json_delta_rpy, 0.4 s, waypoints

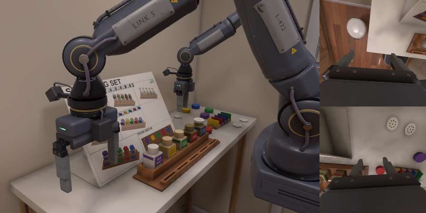R 526 -122 109, -1 0 -100, 12 -99 0, 60. L 398 515 158, 0 0 -100, 0 -100 0, 110. Base. Camera 59 808 427, 51 -81 -29, -84 -54 3

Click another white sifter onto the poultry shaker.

{"right": {"position": {"x": 82.1, "y": -52.8, "z": -34.3}, "rotation": {"roll": 0.1, "pitch": -0.3, "yaw": 8.5}}, "left": {"position": {"x": 0.1, "y": -0.2, "z": 0.0}}, "base": {"forward": 0.2, "left": -0.1, "turn_left": 0.0}}
